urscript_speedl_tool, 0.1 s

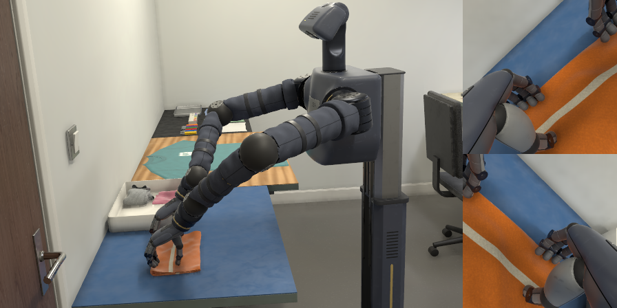R -244 731 1686, -1 100 -3, -98 -2 -19, 48, tips 15 15 124, 21 78 126, 4 78 125, -12 79 122, -28 81 109. L -232 730 1524, -1 100 6, 99 2 -14, 48, tips 15 -15 124, 21 -78 125, 4 -78 125, -12 -79 121, -28 -81 109. Base. Camera 748, -1 26 97, 100 6 0

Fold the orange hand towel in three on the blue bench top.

speedl(in_tool([0.000, 0.000, 0.000, 0.00, 0.00, 0.00]), a=5) # right
rq_move(127) # right
set_thumb([0.000, 0.000, 0.000]) # right
set_index([0.000, 0.000, 0.000]) # right
set_middle([0.000, 0.000, 0.000]) # right
set_ring([0.000, 0.000, 0.000]) # right
set_little([0.000, 0.000, 0.000]) # right
speedl(in_tool([0.003, -0.006, 0.003, 0.00, 0.00, 0.00]), a=5) # left
rq_move(128) # left
set_thumb([0.000, 0.000, 0.000]) # left
set_index([0.000, 0.000, 0.000]) # left
set_middle([0.000, 0.000, 0.000]) # left
set_ring([0.000, 0.000, 0.000]) # left
set_little([0.000, 0.000, 0.000]) # left
set_base([0.000, 0.000, 0.00])
